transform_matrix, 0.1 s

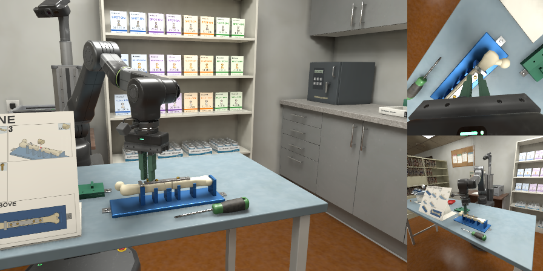R 708 205 937, -1 0 -100, -69 -72 0, 13. Base. Camera 1522 51 1227, -91 35 -21, 36 93 1
matrix: 0.725 -0.689 -0.006 0.708 -0.689 -0.725 0.004 0.205 -0.007 0.001 -1.000 0.937; gripper: 0.013
base: 0.000 0.000 0.000

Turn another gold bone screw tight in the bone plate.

matrix: 0.951 -0.310 -0.003 0.707 -0.310 -0.951 -0.002 0.205 -0.003 0.003 -1.000 0.937
